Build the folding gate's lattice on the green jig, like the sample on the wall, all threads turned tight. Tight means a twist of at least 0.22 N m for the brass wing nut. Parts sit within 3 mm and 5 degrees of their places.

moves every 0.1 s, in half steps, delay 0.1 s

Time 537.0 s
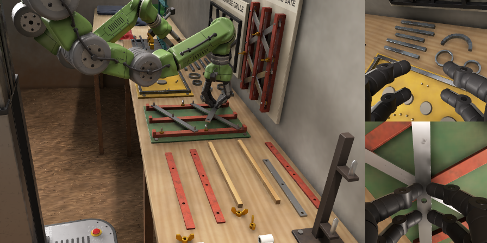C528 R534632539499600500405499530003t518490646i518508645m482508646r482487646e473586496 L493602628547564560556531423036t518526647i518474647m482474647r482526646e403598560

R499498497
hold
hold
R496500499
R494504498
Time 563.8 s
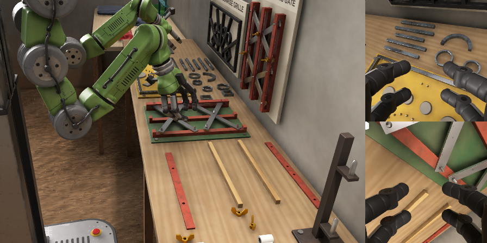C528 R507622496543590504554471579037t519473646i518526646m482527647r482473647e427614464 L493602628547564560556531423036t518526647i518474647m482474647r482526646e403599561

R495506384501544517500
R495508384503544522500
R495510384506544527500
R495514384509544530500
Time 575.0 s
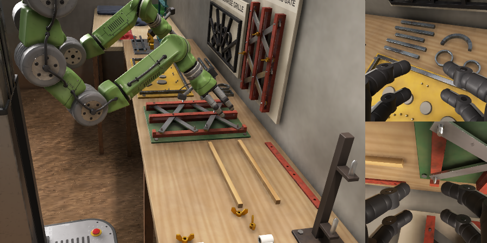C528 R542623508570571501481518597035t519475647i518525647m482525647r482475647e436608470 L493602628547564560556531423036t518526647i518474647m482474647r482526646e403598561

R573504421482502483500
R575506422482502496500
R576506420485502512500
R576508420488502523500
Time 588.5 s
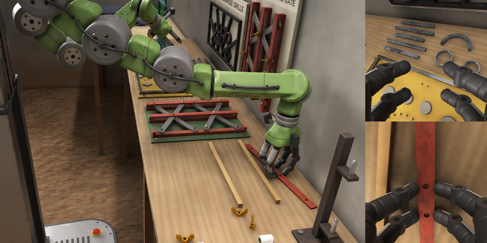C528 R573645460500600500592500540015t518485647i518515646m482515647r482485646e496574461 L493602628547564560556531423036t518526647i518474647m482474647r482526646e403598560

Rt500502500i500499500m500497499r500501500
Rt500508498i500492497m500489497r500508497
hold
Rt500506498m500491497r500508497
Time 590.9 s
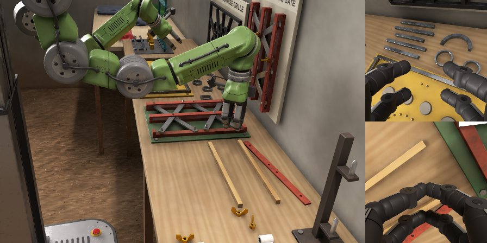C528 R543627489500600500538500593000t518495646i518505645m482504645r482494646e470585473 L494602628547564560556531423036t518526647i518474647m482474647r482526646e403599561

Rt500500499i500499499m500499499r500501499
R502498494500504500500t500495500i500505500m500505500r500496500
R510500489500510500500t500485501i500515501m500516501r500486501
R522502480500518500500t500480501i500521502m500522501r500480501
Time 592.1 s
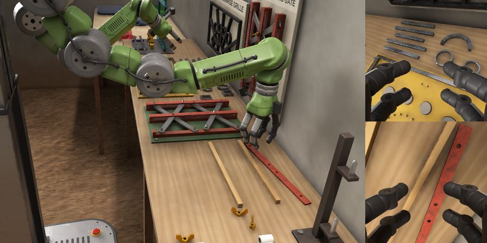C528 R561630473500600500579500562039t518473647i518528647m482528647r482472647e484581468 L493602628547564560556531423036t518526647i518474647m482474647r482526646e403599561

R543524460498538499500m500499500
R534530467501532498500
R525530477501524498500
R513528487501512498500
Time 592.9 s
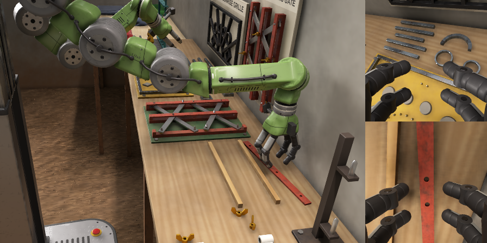C528 R571639464500600500593500536038t518473647i518527647m482527647r482473647e494576463 L493602628547564560556531423036t518526647i518474647m482474647r482526646e403599561

hold
R497508501t500503500i500497500m500497500r500503500
R497518501t500505500i500495500m500495500r500506500
R497524501t500505500i500495500m500495500
R500522500t500505500i500495500m500495500r500506500
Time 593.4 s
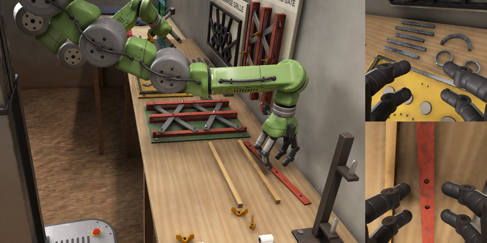C528 R571642464500600500593500536031t518477647i518524647m482523647r482477647e494576463 L493602628547564560556531423036t518526647i518474647m482474647r482526646e403599561

R498520499t500505500i500495500m500495500r500506500
R497512501t500505500i500495500m500495500r500506500
R497504501t500505500i500494500m500495500r500506500
Rt500505500i500495500m500495500r500506500
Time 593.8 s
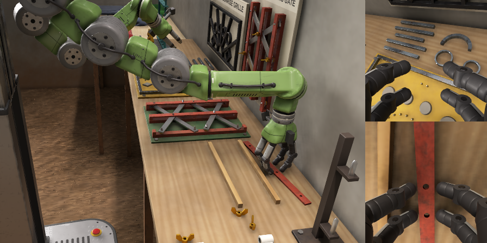C528 R572645464500600500593500536019t518483647i518518647m482518647r482483647e494576463 L493602628547564560556531423036t518526647i518474647m482474647r482526646e403599561

R496502499t500505500i500494500m500495500r500506500
Rt500502499i500498499m500498499r500503499
Rt500506497i500490496m500491496r500509496
hold
hold
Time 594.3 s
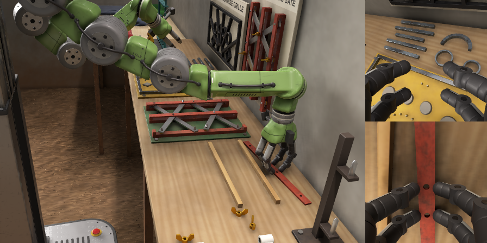C528 R572645464500600500593500536013t518486647i518515647m482515646r482486647e494576463 L493602628547564560556531423036t518526647i518474647m482474647r482526646e403599561

Rr500507498
Rt500502499i500493497m500493498r500508497
Rt500503499i500491497m500492497r500510496
Rt500504498i500490496m500490496r500511495
Rt500505498i500489496m500489496r500512495
R496500499t500506498i500488495m500488495r500514494
R496492499t500507497i500486494m500486494r500515493
R496482499t500508497m500485494r500516493
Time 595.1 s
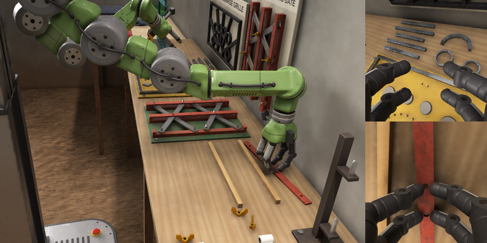C528 R572645464501600500593500536005t518491645i518512645m482512645r482488646e494576463 L493602628547564560556531423036t518526647i518474647m482474647r482526646e403599561

R498468499t500509496i500484493m500484493r500518492
R497460501t500510495i500483492m500483492r500519491
R497456501t500511495i500482491m500482491r500520490
R496462501t500512494i500481490m500481490r500521489
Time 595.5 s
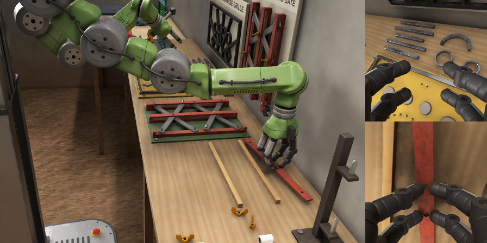C528 R572640464500600500593500536005t518490645i518511646m482511645r482488646e494576463 L494602628547564560556531423036t518526647i518474647m482474647r482526646e403599560

R496472501i500479490m500479490r500523489
Rt500513493i500478489m500478489r500524488
Rt500514493i500477488m500477488r500525487
R498496499t500515492i500476487m500476487r500526486
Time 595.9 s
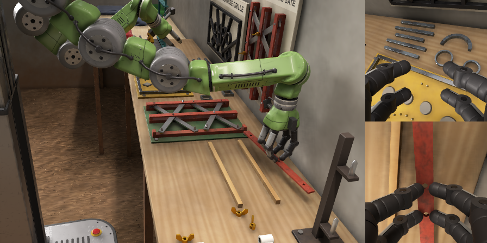C528 R572635464500600500593500536005t518490645i518511646m482511646r482488646e494575463 L493602628547564560556531423036t518526647i518474647m482474647r482526646e403599561

Rt500516492i500475486m500475486r500527485
Rt500517491i500474485m500474485r500528484
R495490502500498500500i500473484m500473484r500530483
R492482506500496500500t500518490i500472483m500472483r500531482
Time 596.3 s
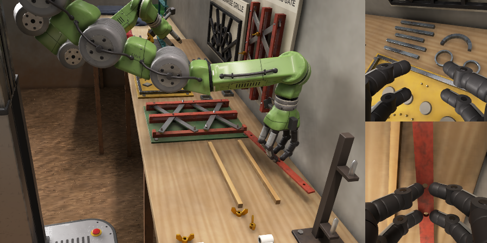C528 R572635464500600500593500536005t518490645i518511646m482511646r482488646e494575463 L493602628547564560556531423036t518526647i518474647m482474647r482526646e403599561

R483472513500490500500t500519489i500471482m500471482r500532481
R474468521500482500500t500520488i500470481m500470481r500533480
R464468530500474500500t500521488i500469480m500469480r500534479
R456472536500468500500i500468479m500468479r500535478
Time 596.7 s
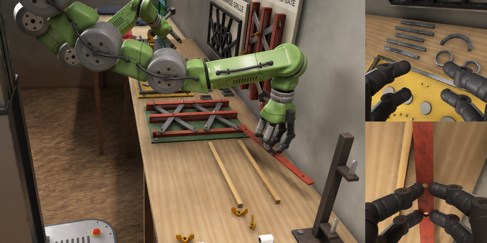C528 R568630467500600500590500544005t518490645i518511646m482511646r482488646e492577464 L494602628547564561556531423036t518526647i518474647m482474647r482526646e403599561

R450480542499464502500
R449488544499462502500
R449492544499462502500
R449494544502462501500
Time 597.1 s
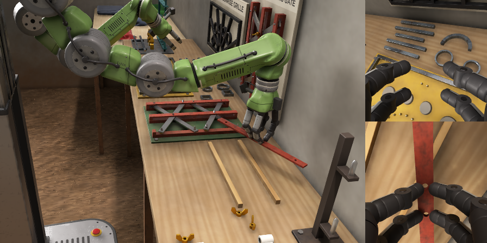C528 R558627477500600500573500568005t518490645i518511646m482511646r482488646e482582469 L493602628547564560556531423036t518526647i518474647m482474647r482526646e403599561

R449494544502462501500
R449496544499460502500
R449496544499460502500
R449498544499462502500
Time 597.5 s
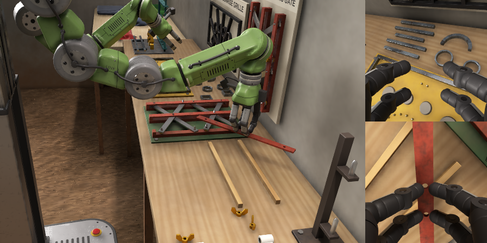C528 R549626485500600500555500584005t518490645i518511646m482511646r482488646e476584471 L493602628547564561556531423036t518526647i518474647m482474647r482526646e403599561

R449498544500462500500
R450498542500462500500
R448498541500462500500
R450500542501462503500
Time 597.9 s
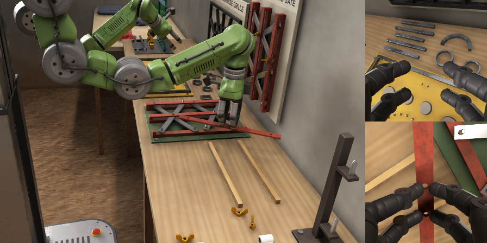C528 R539626494501600500530500595005t518490645i518511646m482511646r482488646e468586474 L493602628547564560556531423036t518526647i518474647m482474647r482526646e403599561

R449500544501462503500
R450502542499462502500
R450506542500464500500
R452510541500464500500
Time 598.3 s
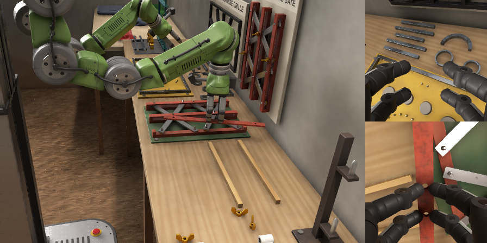C528 R529627503500600500503500600005t518490645i518511646m482511646r482488646e461587476 L493602628547564560556531423036t518526647i518474647m482474647r482526646e403599561

R459512535500470500500e475504506
R468514527502476501500e482504504
R478514516502484501500e489506502
R487512508500490500500e496508501
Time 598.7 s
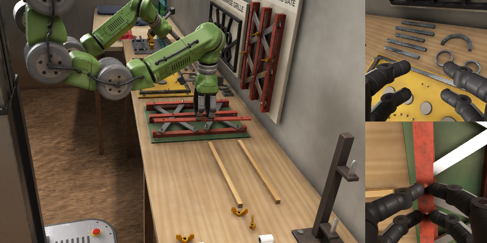C528 R522630509500600500483500599005t518491645i518511646m482511646r482488646e455589477 L493602628547564560556531423036t518526647i518474647m482474647r482526646e403598560

Re499502502
R496500501
R498498499
hold
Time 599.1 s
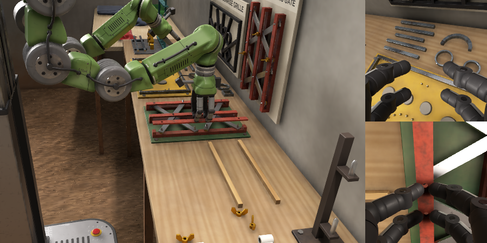C528 R520632510500600500481500598005t518490645i518511646m482511646r482488646e454590477 L493602628547564560556531423036t518526647i518474647m482474647r482526646e403599561

hold
R498504499
R498510499502502501500
hold
hold
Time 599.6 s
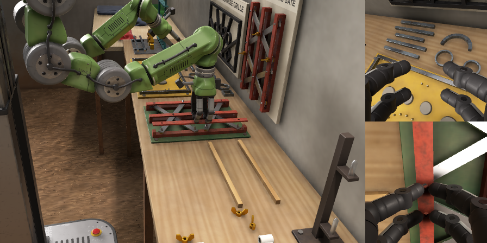C528 R521633510500600500481499598005t518490645i518511646m482511646r482488646e454591477 L493602628547564560556531423036t518526647i518474647m482474647r482526646e403599561

hold
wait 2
R498500499
R498502499498500499500
R498504499
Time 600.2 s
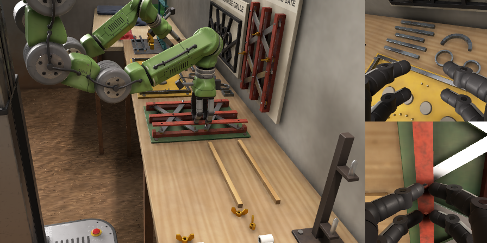C528 R520633510500600501481499598005t518490645i518511646m482511646r482488646e454591477 L493602628547564560556531423036t518526647i518474647m482474647r482526646e403599561

R498506499
R498510499
R498512499
R498512499
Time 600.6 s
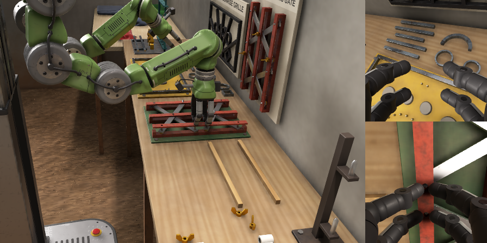C528 R520636510500600500481500598005t518490645i518511646m482511646r482488646e454592477 L493602628547564560556531423036t518526647i518474647m482474647r482526646e403599561

R498512499
hold
hold
hold
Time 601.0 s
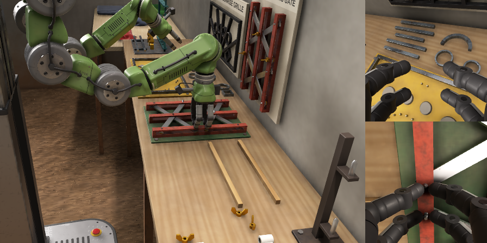C528 R521638510500600500481500598005t518490645i518511646m482511645r482488646e453593477 L493602628547564560556531423036t518526647i518474647m482474647r482526646e403599561

R499500497
Rt500513492i500477487m500477487r500525486
Rt500497499i500497497m500497497r500504496
R498496499t500486501i500512501m500512501r500489500
R499488497500498500500t500484502i500515501m500515501r500486501
R500478494501498496500i500515502m500515502r500486502
